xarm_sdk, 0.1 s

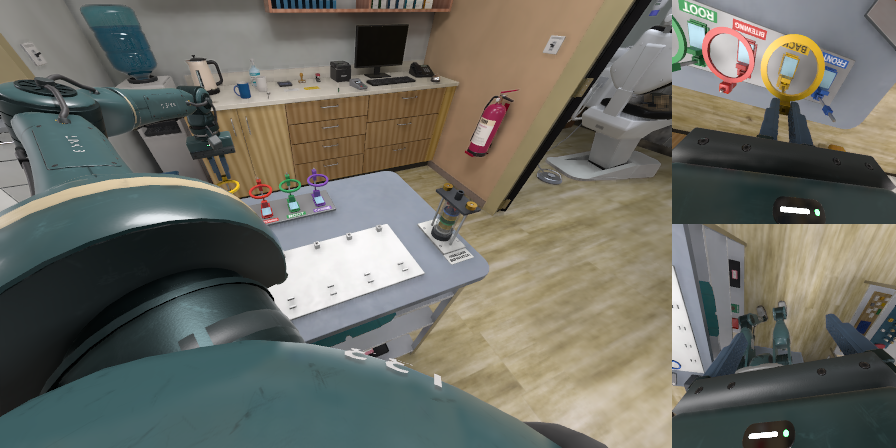R 351 -224 359, 0 0 -100, 0 -100 0, 110. L 249 734 174, 0 -1 -100, -94 34 0, 14. Base. Head 46 44. Camera 86 60 545, 50 52 -69, 72 -69 0
right.set_servo_cartesian([351.3, -223.9, 358.9, -180.0, 0.0, 0.0])
right.set_gripper_position(850)
left.set_servo_cartesian([248.9, 733.6, 173.7, 179.9, -0.5, -109.9])
left.set_gripper_position(108)
base.move(0.0, 0.0, 0.0)
head.move(46.5, 44.0)

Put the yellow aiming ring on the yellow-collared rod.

right.set_servo_cartesian([351.3, -224.0, 358.8, -180.0, 0.0, 0.0])
left.set_servo_cartesian([253.4, 750.9, 163.9, 179.5, -0.4, -113.7])
left.set_gripper_position(54)
base.move(-0.1, 0.0, 0.0)
